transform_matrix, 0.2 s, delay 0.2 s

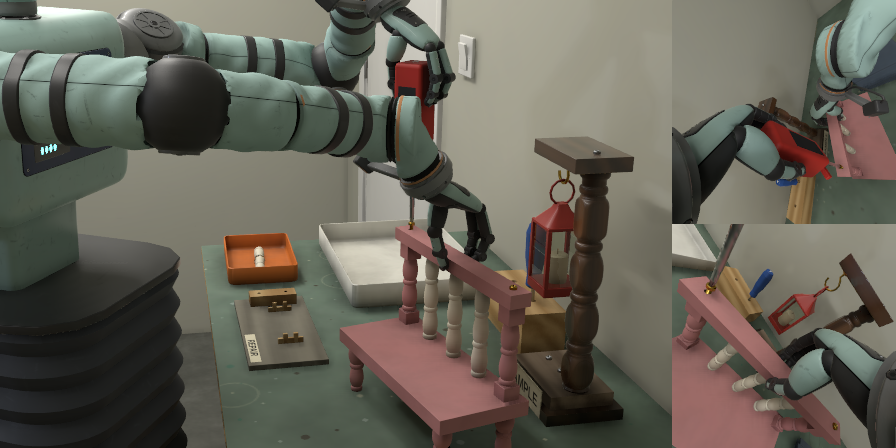R 539 136 1042, 3 -1 -100, 70 71 1, 22, tips 13 22 104, 18 56 105, 3 56 105. L 458 220 1231, 0 5 -100, -97 25 1, 36, tips 11 -11 104, 18 -60 105, 4 -60 105. Base. Camera 753 -907 1415, -32 90 -30, 94 34 0
right matrix: -0.711 0.702 0.030 0.539 0.702 0.712 -0.013 0.136 -0.031 0.011 -0.999 1.042; gripper: 0.022; thumb: 0.013 0.022 0.104; index: 0.018 0.056 0.105; middle: 0.003 0.056 0.105
left matrix: -0.247 -0.969 0.004 0.458 -0.968 0.247 0.047 0.220 -0.047 0.008 -0.999 1.231; gripper: 0.036; thumb: 0.011 -0.011 0.104; index: 0.018 -0.060 0.105; middle: 0.004 -0.060 0.105
base: 0.000 0.000 0.000

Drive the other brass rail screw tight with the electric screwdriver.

right matrix: -0.712 0.702 0.025 0.539 0.702 0.712 -0.017 0.136 -0.030 0.006 -1.000 1.038; gripper: 0.007; thumb: 0.016 0.051 0.093; index: 0.017 0.037 0.098; middle: 0.004 0.045 0.101
left matrix: -0.249 -0.968 -0.002 0.459 -0.967 0.249 0.048 0.220 -0.046 0.014 -0.999 1.221; gripper: 0.021; thumb: 0.014 -0.037 0.099; index: 0.018 -0.045 0.101; middle: 0.004 -0.052 0.102
